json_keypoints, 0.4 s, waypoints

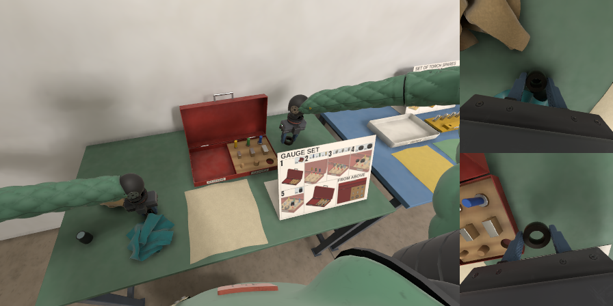R 734 -480 101, 0 -1 -100, 0 -100 1, 52. L 557 224 15, 0 0 -100, 0 -100 0, 39. Base. Head -14 49. Camera 140 -22 793, 63 -16 -76, -25 -97 0
{"right": {"points": [734.6, -479.0, 220.9, 734.4, -444.4, 100.6, 734.4, -516.0, 101.3]}, "left": {"points": [556.7, 223.8, 134.6, 556.8, 194.3, 14.5, 556.9, 253.8, 14.6]}, "base": [0.0, 0.0, 0.000], "head": [-0.249, 0.849]}

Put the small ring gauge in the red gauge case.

{"right": {"points": [688.6, -325.2, 215.9, 688.2, -293.3, 95.7, 688.2, -358.9, 96.1]}, "left": {"points": [556.7, 223.9, 134.5, 556.9, 197.5, 14.5, 557.0, 250.9, 14.6]}}
